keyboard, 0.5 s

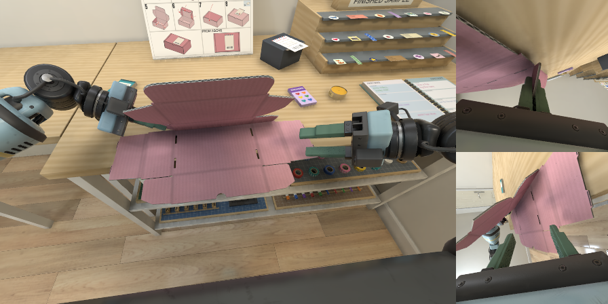R 170 285 235, -83 45 32, 49 87 4, 63. L -168 318 323, 85 53 6, 25 -49 83, 2. Base. Camera 1160, 0 80 60, 100 0 0

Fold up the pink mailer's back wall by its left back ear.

L> a2 w6 k16 q10 l6 x2
